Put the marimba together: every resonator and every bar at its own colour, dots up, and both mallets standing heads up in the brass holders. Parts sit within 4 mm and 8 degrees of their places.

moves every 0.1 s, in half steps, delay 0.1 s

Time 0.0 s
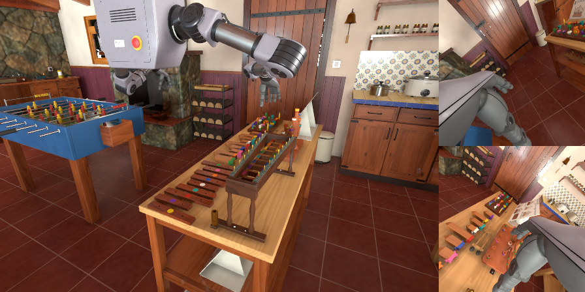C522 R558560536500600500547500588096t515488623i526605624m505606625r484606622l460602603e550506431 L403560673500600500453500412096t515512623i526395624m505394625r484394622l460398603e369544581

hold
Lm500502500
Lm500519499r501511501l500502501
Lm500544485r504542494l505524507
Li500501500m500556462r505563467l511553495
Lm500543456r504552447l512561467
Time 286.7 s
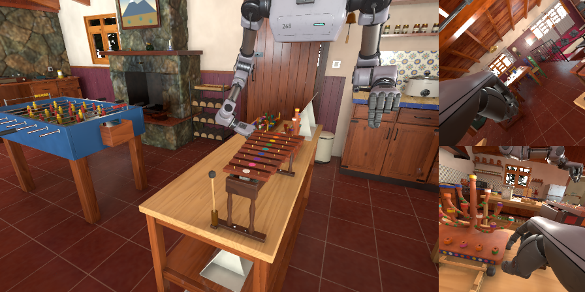C522 R550620553549583528577475441017t515524625i522569625m505543575r489540567l473537559e537524589 L615551413479587454550550571000t515458624i521448626m505450625r488459560l473461554e669523526

R502556509506498497500
R500532500
R501516499
R500506500
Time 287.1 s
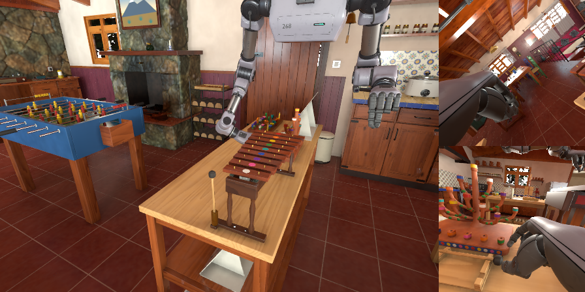C522 R551628555550581530577475441017t515524625i522569625m505543575r489540567l473537559e537529581 L615551413479587455550550571000t515458624i521448626m505450625r488459560l473461554e670523526

hold
hold
hold
R506510503
R512522508
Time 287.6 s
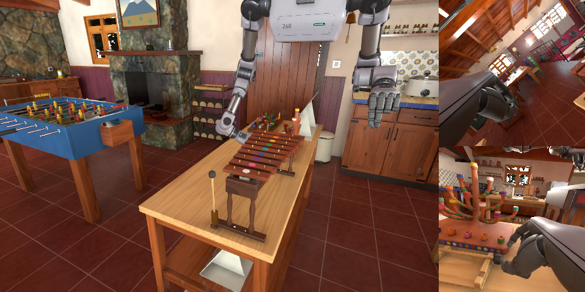C522 R551629555549581530577475441017t515524625i522569625m505543575r489540567l473537559e538530580 L615551413479587455550550571000t515458624i521448626m505450625r488459560l473461554e670523526

R521532511
R523536514500498500500
R519532512
R512520508
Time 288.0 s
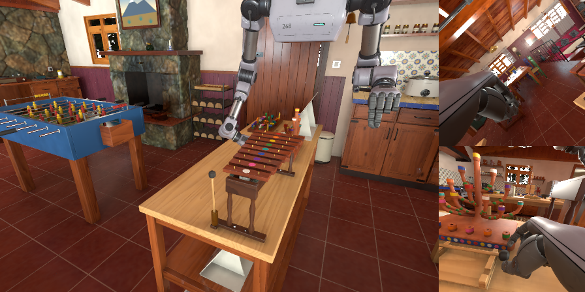C522 R555636557550581531577475442017t515524625i522569625m505543575r489540567l473537559e539533574 L615551413479587455550550571000t515458624i521448626m505450625r488459560l473461554e670523526

R507510505
hold
hold
Rt500504499i500499500
Rt500507499i500496500
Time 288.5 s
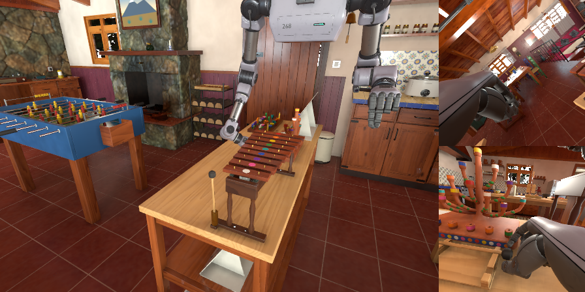C522 R556638558549581531577475442017t515524625i522569625m505543575r489540567l473537559e539533573 L615551413479587455550550571000t515458624i521448626m505450625r488459560l473461554e670523526

hold
Rt500504500i500496500
Rt500500501i500496500
Rt500501499i500497499m500500499r500500499
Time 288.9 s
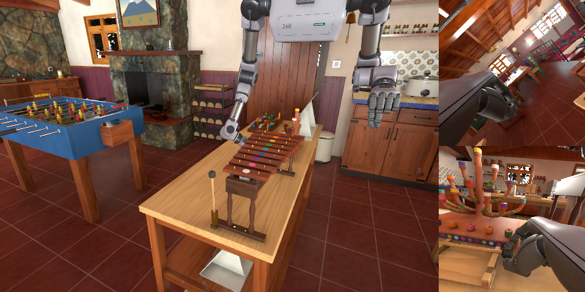C522 R556638558549581531577475442009t515530624i522565626m505543575r489540567l473537559e539533573 L615551413479587455550550571000t515458624i521448626m505450625r488459560l473461554e670523526

Rt501506498i500494498m500500497r500500497l500501499
Rt501512496i499491497l500500497
Rt501511497m500500497r500500497
R499494499i499491497m500500497r500500497l500500498
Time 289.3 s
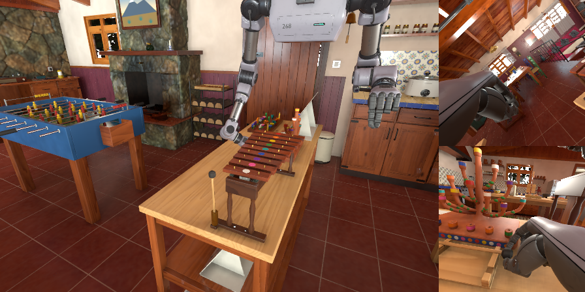C522 R556638558549581531577475442008t515531624i522564625m505543572r489540564l473538557e539533573 L615551413479587455550550571000t515458624i521448626m505450625r488459560l473461554e670523526

R499488499m500500497r500500497l500500498
R499478501m500500497r500500497l500500498
R500470503m500500497r500500497l500500498
R501470501
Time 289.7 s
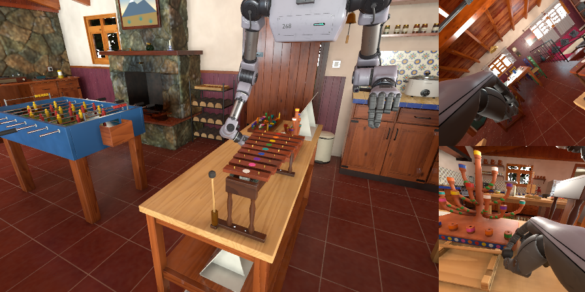C522 R556634558549582531577475442007t514531624i522563625m505543568r489540560l473537555e540531578 L615551413479587455550550571000t515458624i521448626m505450625r488459560l473461554e670523526

R501474499m500500497r500501497l500501498
R501482499
R500490500
Rt503510498m500501498r500501499l500501498
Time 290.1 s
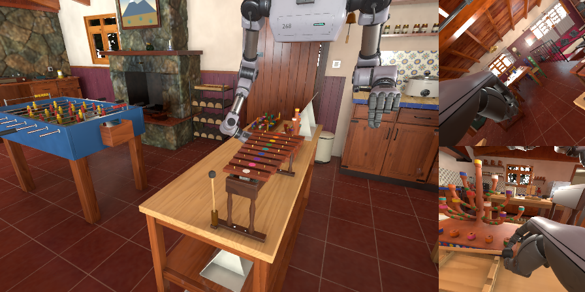C522 R556629558549582531577476442007t514531624i522563625m505543565r488541557l473538553e541528582 L615551413479587455550550571000t515458624i521448626m505450625r488459560l473461554e670523526

hold
hold
R497486500m500501499r500501499l500501499
R497472500504502499500
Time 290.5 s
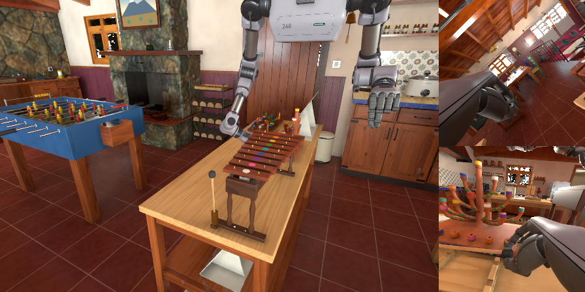C522 R556628558549582531577475442008t514531624i522564625m505545563r488542556l472539551e541528583 L615551413479587455550550571000t515458624i521448626m505450625r488459560l473461554e670523526

R493464498514508498500
R489462494523512495500
R485462492527516494500
R482466492530518494500
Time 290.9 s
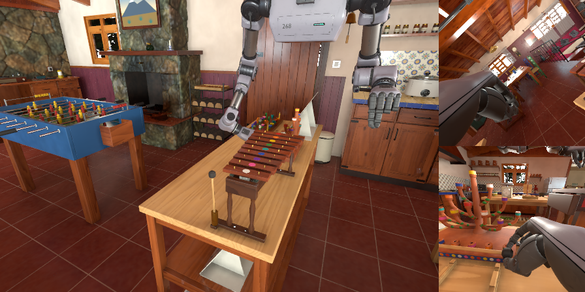C522 R554621557553576537573481434008t514531624i522564625m505545563r488543556l472540550e539525588 L615551413479587455550550571000t515458624i521448626m505450625r488459560l473461554e670523526

R482468492533518494500
R483470491533516494500
R485472492533518494500
R483472494533518494500
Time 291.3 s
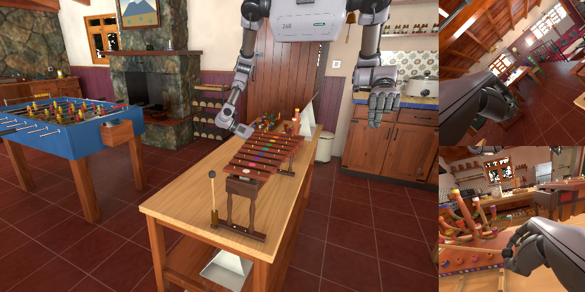C522 R550613556562562547562498421008t514531624i522564625m505545563r488543556l472540550e535523590 L615551413479587455550550571000t515458624i521448626m505450625r488459560l473461554e670523526

R480470493531518493500
R480470493531518493500
R482470495533516494500
R483470494533516494500
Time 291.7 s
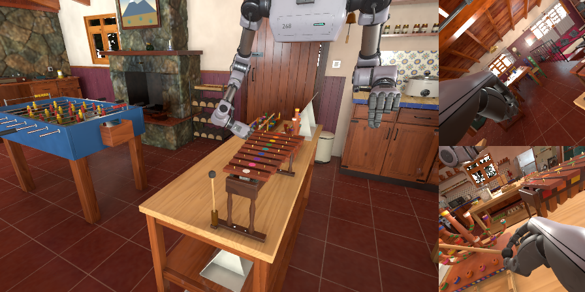C522 R547606555570549552553513416008t514531624i522564625m505545563r488543556l472540550e530521592 L615551413479587455550550571000t515458624i521448626m505450625r488459560l473461554e670523526

R483472494533518494500
R482472495533518494500
R482470495533518494500
R483470494531518493500
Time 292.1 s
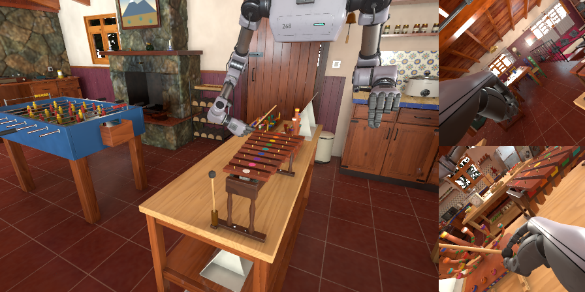C522 R543599553580531552542534416008t515531624i522564625m505545563r488543556l472540550e524518594 L615551413479587455550550571000t515458624i521448626m505450625r488459560l473461554e670523526

R483470494533518494500
R482472495533518494500
R480470496533518494500
R483470496531518493500
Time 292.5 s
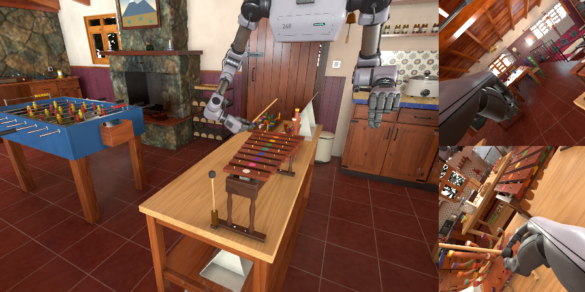C522 R540593552586517547533551420008t515531624i522564625m505545563r488543556l472540550e518514596 L615551413479587455550550571000t515458624i521448626m505450625r488459560l473461554e670523526

R483470496533518494500
R483470496533518494500
R483470496531516493500
R483470496533518494500
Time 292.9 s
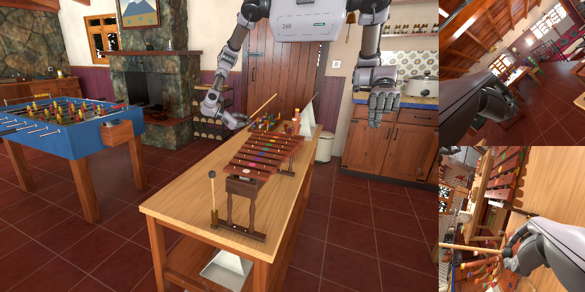C522 R537585551592503538526567431008t515531624i522564625m505545563r488543556l472540550e511508599 L615551413479587455550550571000t515458624i521448626m505450625r488459560l473461554e670523526

R483470496533518494500
R482468498533518494500
R482468498533518494500
R485470498531518493500
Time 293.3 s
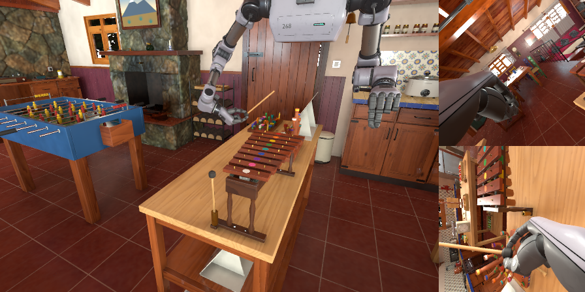C522 R533577550597490523521583449008t515531624i522564625m505545563r488543556l472540550e502500601 L615551413479587455550550571000t515458624i521448626m505450625r488459560l473461554e670523526

R485470498531518493500
R483468496533518494500
R482470498533518494500
R482472498533518494500
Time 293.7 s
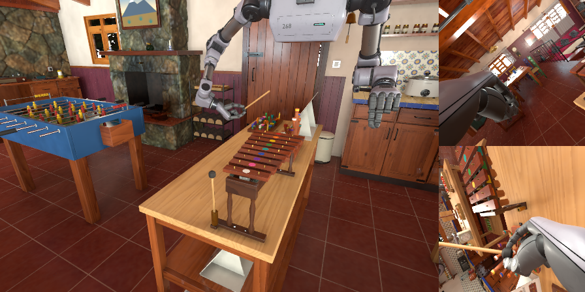C522 R529570548598482507519592467008t515531624i522564625m505545563r488543556l472540550e492490600 L615551413479587455550550571000t515458624i521448626m505450625r488459560l473461554e670523526

R483472496533516494500
R483474496530516494500
R483482496524514494500
R482490498520512495500
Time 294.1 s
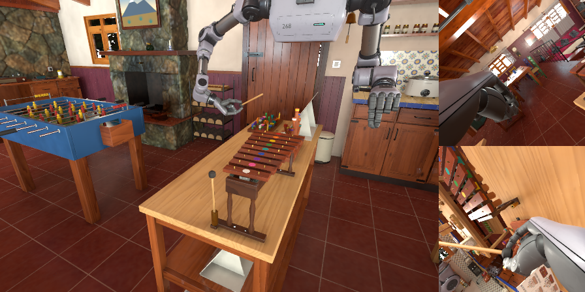C522 R525565547597478491520597486008t515531624i522564625m505545563r488543556l472540550e483481597 L615551413479587455550550571000t515458624i521448626m505450625r488459560l473461554e670523526

R486498497514508498500
R490500498510504499500
R496500498
hold
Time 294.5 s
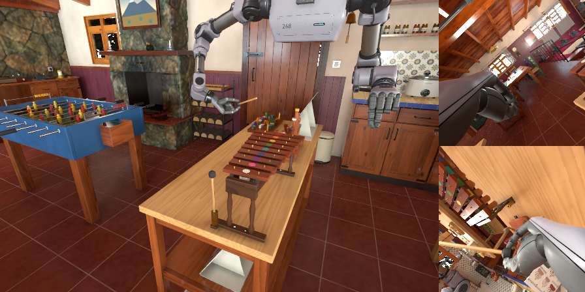C522 R523565546596478485521598493008t515531624i522564625m505545563r488543556l472540550e481479596 L615551413479587455550550571000t515458624i521448626m505450625r488459560l473461554e670523526

hold
hold
B503503494
B509508482
B516514469
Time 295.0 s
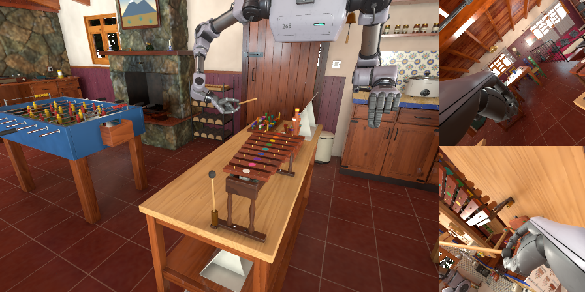C522 R524565546596478484521598493008t515531624i522564625m505545563r488543556l472540550e483479596 L614552412478587455550550571000t515458624i521448626m505450625r488459560l473461554e670523522

B522520457
B528524447
B533528437
B537531430
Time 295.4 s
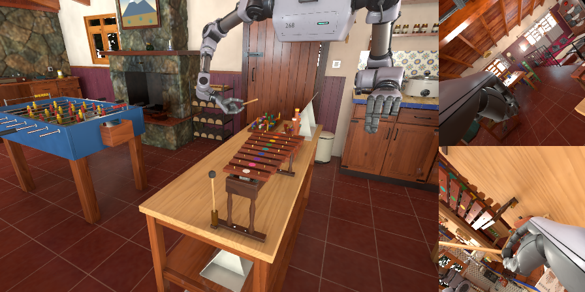C522 R531565542593478471520598490008t515531624i522564625m505545563r488543556l472540550e498479597 L602551397472587458560550563000t515458624i521448626m505450625r488459560l473461554e672523496

B539533425
B540533424
B541534423
B539533425
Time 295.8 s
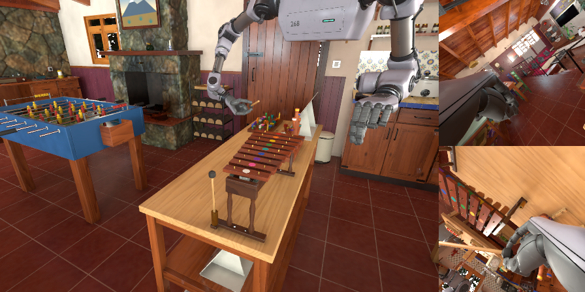C522 R542565532583478449516598485008t515531624i522564625m505545563r488543556l472540550e522479594 L574551374463587466573550546000t515458624i521448626m505450625r488459560l473461554e669523456

B538531428
Rt503511497i499491498 B535529434
B530525444
B524521454
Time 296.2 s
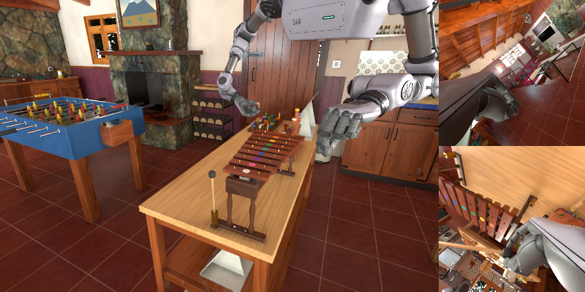C522 R548565523572478435513598482008t515531624i522564625m505545563r488543556l472540550e542479587 L552551362457586473581550532000t515458624i521448626m505450625r488459560l473461554e658523423

B518516463
B512511476
B505505489
hold
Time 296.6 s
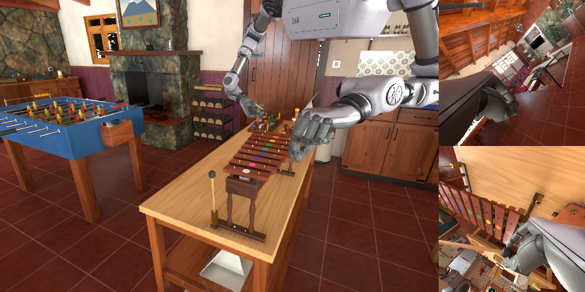C522 R551565518566478428512597481008t516531624i522564626m505545563r488543556l472540550e549479584 L539551357455587478583550524000t515458624i521448626m505450625r488459560l473461554e652523411

hold
hold
hold
hold
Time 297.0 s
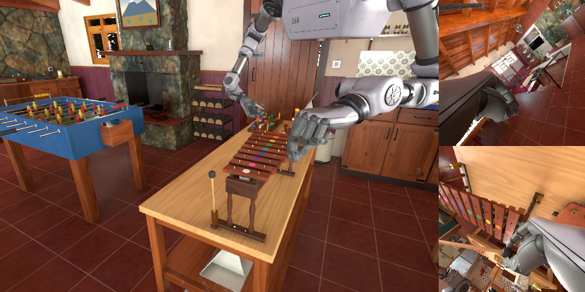C522 R551565519566478428512597481008t516531624i522564626m505545563r488543556l472540550e549479584 L539551357455587478583550524000t515458624i521448626m505450625r488459560l473461554e652523411

R500500503503502497500
R498500504506504492500t501510497
R497500508512506486500
R497500511516508482500
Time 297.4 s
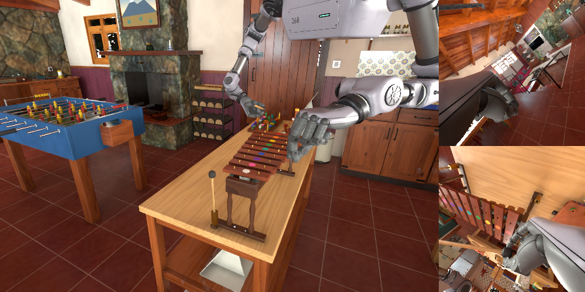C522 R551565519563478426515597484008t515532624i522564626m505545563r488543556l472540550e548478584 L539551357455587478583550524000t515458624i521448626m505450625r488459560l473461554e652523411

R497502514521510478500
R497502514522512474500
R495502515524512473500
R495502515522512474500
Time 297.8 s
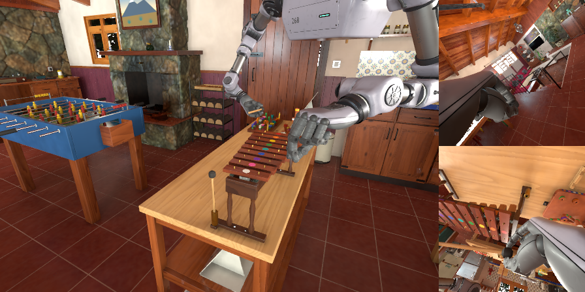C522 R550565522554480418531595497008t515532624i522564626m505545563r488543556l472540550e546476584 L539551357455587478583550524000t515458624i521448626m505450625r488459560l473461554e652523411

R495502515522512474500
R498502515524512473500
R497502514524512473500
R497502514522512474500
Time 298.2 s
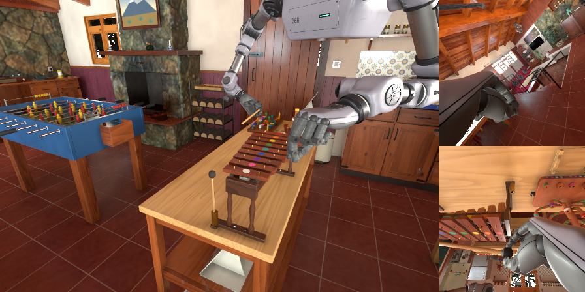C522 R548566525541486410552585511008t515532624i522564626m505545563r488543556l472540550e543474584 L539551357455587478583550524000t515458624i521448626m505450625r488459560l473461554e652523411

R497502514522512474500
R495502515524512473500
R494502514522512474500
R495502513522512474500
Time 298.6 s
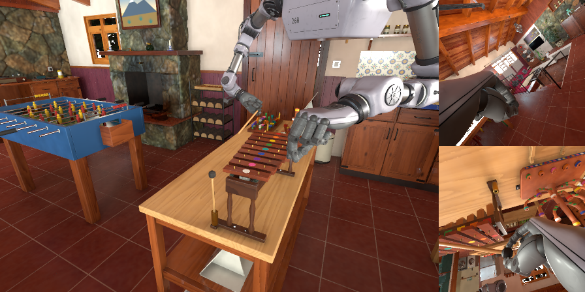C522 R547567528531494405567572518008t515532624i522564626m505545563r488543556l472540550e541473584 L539551357455587478583550524000t515458624i521448626m505450625r488459560l473461554e652523411

R497502514524512476500
R495502515524512476500
R494500514522512474500
R495500513522514474500
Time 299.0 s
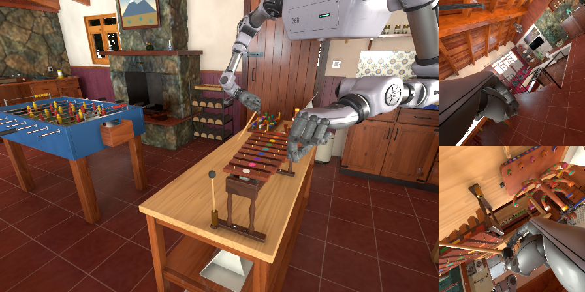C522 R546568531522506403581555522008t515532624i522564626m505545563r488543556l472540550e539471584 L539551357455587478583550524000t515458624i521448626m505450625r488459560l473461554e652523411

R495502513524512473500
R494502514524512473500
R494500511522512474500
R495500513522512474500
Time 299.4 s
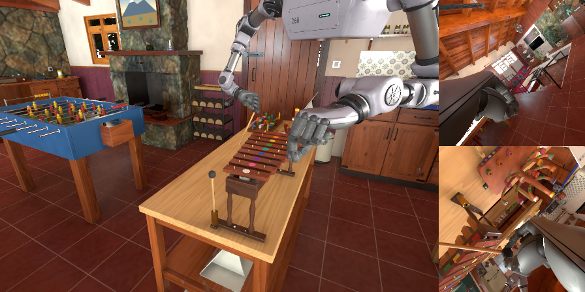C522 R544568534515520403593531521008t515532624i522564626m505545563r488543556l472540550e537471584 L539551357455587478583550524000t515458624i521448626m505450625r488459560l473461554e652523411

R495502513524512473500
R495502513522512474500
R494500511522512474500
R492500512524514473500
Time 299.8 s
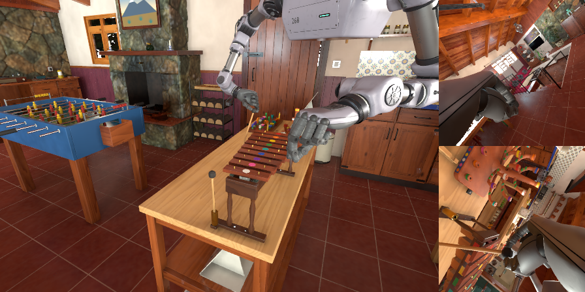C522 R543569536512532406598512516008t515532624i522564626m505545563r488543556l472540550e537471584 L539551357455587478583550524000t515458624i521448626m505450625r488459560l473461554e652523411

R492500512524514473500
R497502508522512474500
R515502484518510478500
R536502456515508484500
